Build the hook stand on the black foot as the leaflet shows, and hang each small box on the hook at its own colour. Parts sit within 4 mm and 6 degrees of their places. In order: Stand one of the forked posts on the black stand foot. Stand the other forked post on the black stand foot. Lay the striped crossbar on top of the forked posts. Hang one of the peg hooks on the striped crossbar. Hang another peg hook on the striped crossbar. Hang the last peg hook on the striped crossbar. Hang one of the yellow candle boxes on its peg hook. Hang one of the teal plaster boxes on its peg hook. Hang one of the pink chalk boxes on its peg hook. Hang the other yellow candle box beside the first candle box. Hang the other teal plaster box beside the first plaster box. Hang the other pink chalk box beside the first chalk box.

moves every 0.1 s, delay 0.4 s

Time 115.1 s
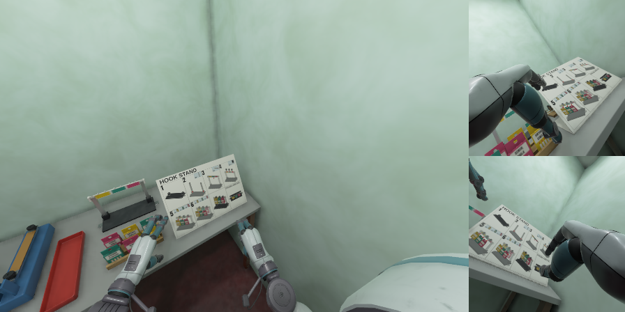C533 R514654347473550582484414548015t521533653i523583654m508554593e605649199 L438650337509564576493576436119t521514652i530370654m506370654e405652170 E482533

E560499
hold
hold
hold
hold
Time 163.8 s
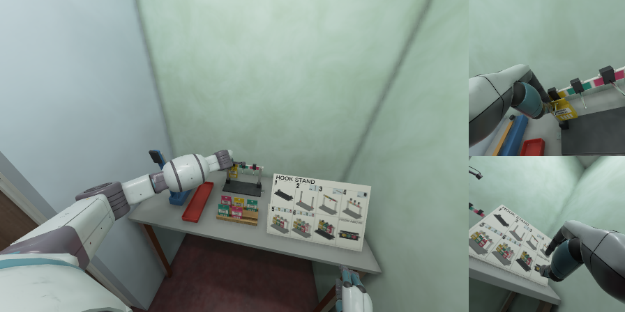C532 R590654308534550579520414546015t521533653i523583654m508554593e560649137 L492643447502594535504535406000t521452653i525436655m508444579e397599336 E523532

L500498500t501501500i500499500
L500495500t500505500i499495500m500500501e499494502
L500492500t501507499i499491499m500501506
L499488500t500505500i499493500m500500507
L500488499t500501500m500503506
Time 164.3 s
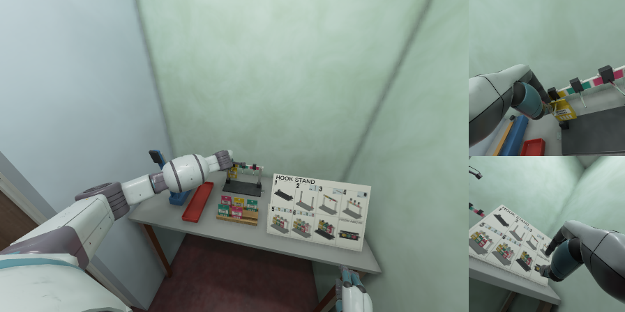C532 R590654308534550579520414546015t521533653i523583654m508554593e560649137 L492643447502594535503535406000t521454653i525434655m508444579e396599336 E523532

L500487500t500498500i500500501m500501506
L500490500t500497500i500501500m500500506
L500495500
Lm500500503
Lm500500502
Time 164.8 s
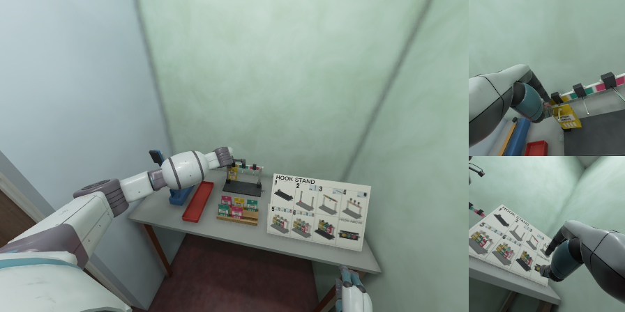C532 R590654308534550579520414546015t521533653i523583654m508554593e560649137 L492638447502594535504535406004t521460653i524425655m508446587e396597337 E523532

hold
hold
hold
hold
hold
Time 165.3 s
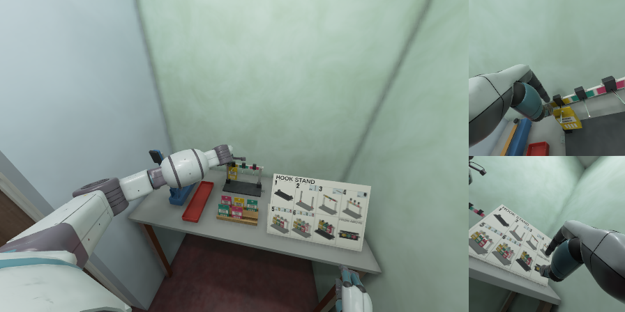C532 R590654308534550579520414546015t521533653i523583654m508554593e560649137 L492636447502594535504535406001t521458653i524427655m508446593e396596337 E523532

hold
L498500491t500501500i500499500
L496500480499500500500t500504500i499495500
L493501467498500500500t500508500i499492500
L490503457497500499500e475495486
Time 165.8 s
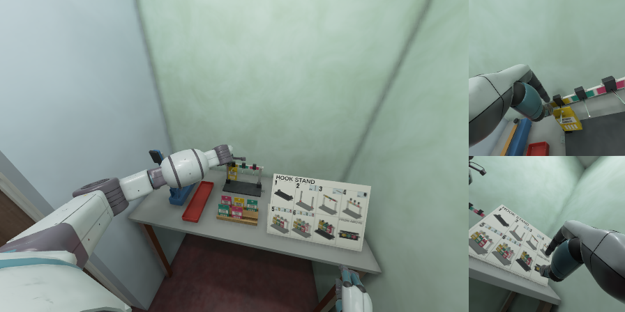C532 R590654308534550579520414546015t521533653i523583654m508554593e560649137 L492636447502594535504535406001t521458653i524427655m508446593e396596337 E523532

L489509451497500499500t500504500e472495484
L489513449496500499500e473496483
L490518448496500500500e475498482
L490516449496500500500
L490518450496500500500
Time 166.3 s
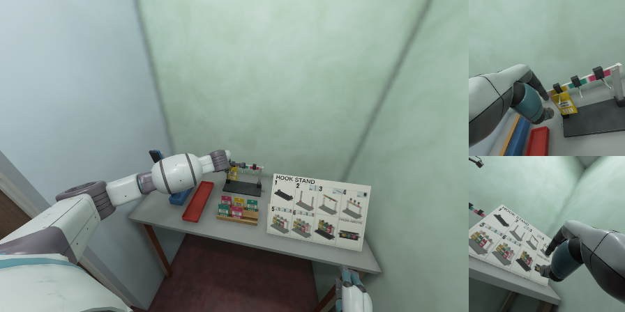C532 R590654308534550580520414546015t521533653i523583654m508554593e560649138 L488637432503594533504533406012t521465653i523419655m509446593e388595333 E523532

L490519452496500499500
L491519457496500500500
L493519462497500500500e486497489
L495517473498500500500
L497514484498500500500
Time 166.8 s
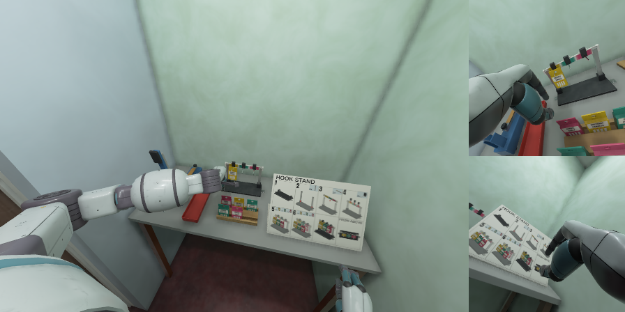C532 R590654308534550580520414546015t521533653i523583654m508554593e560649137 L483646404504596528504528404013t521465653i523419655m509446593e375594323 E523532

L498507493
L499504497
hold
hold
hold
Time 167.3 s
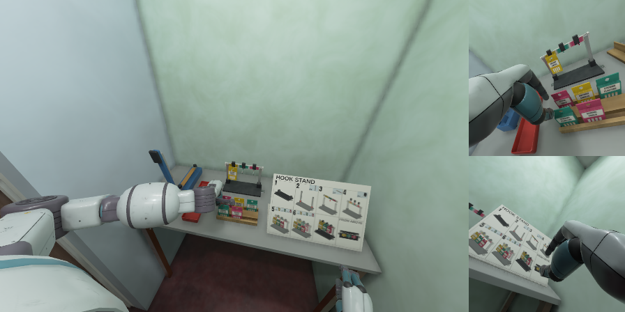C532 R590654308534550580520414546015t521533653i523583654m508554593e560649137 L480653389505597525504525403013t521465653i523419655m509446593e368593317 E523532

L500505499t500498500i500503500
L500511498t500494500i501506500
L500513498i501506500
L500511500500500501500t500495500i501506500
L500508500t500496500i501506500
L500506500t500496500i501506500
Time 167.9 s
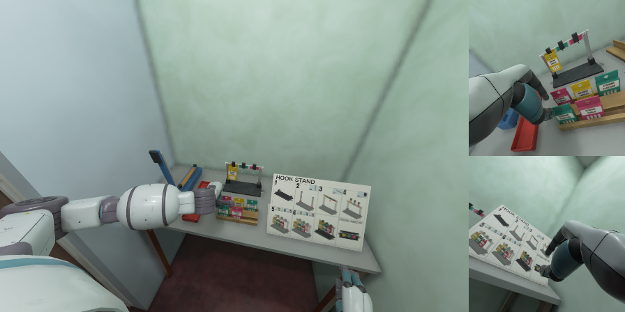C532 R590654308534550579520414546015t521533653i523583654m508554593e560649137 L480655388505597524504524403011t521464653i523420655m509446593e368594316 E523532

Lt500496500i501506500
Lt500496500i500506500
Lt500496500
Lt500496500
Lt500498499i501504499
